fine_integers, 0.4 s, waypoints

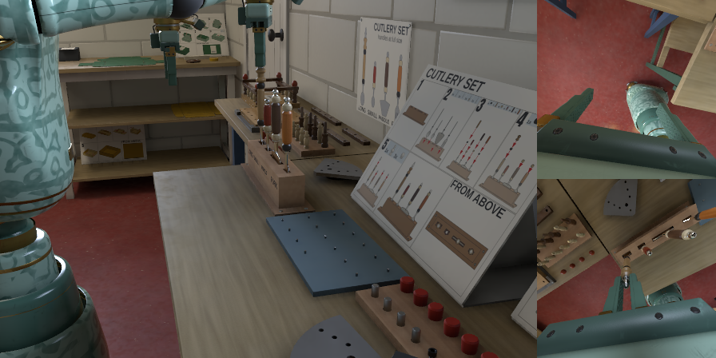R 568 46 258, 1 0 -100, -32 -95 0, 13. L 387 318 190, 0 0 -100, 0 -100 0, 110. Base. Camera 295 -1134 402, 22 92 -33, 97 -24 -1
56800,4589,25762,-31009,5020,-97,1255,38736,31782,18988,31416,31,-58,11000,0,0,0

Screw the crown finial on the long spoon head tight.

56817,4617,25599,-25885,17738,-48,42,38740,31750,18995,31419,30,-58,11000,3,8,0
